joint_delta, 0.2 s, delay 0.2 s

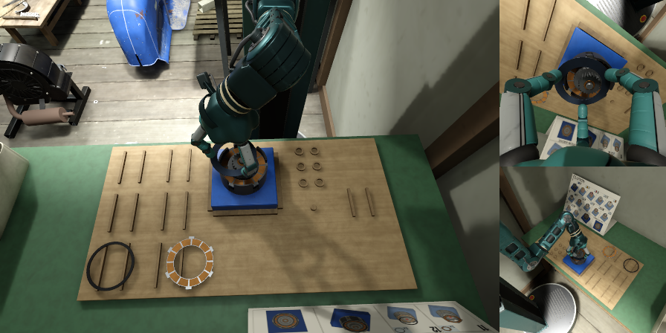R joints -11 0 115 -42 -106 -110, 379 -15 972, 0 -1 -100, -27 96 -1, 77, tips 0 -45 152, 41 24 153, -41 24 152. Torso joints 831. Base. Camera 645 93 1450, -45 -12 -89, -24 97 -1

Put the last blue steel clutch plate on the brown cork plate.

R468498470503506545485t500516496i478487494m522487494 B500500500
